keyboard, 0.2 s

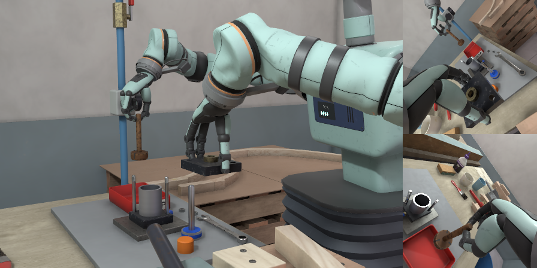R -151 126 1018, 0 100 0, -69 0 -73, 2, tips 14 27 92, 16 45 93, 5 38 53. L 14 151 701, 0 100 0, 56 0 -83, 67, tips 12 0 106, 20 -79 106, 6 -79 106. Base. Camera 346, 0 15 99, 100 0 0

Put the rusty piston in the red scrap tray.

R> a6 f29 w20 e2 x2 L> x15
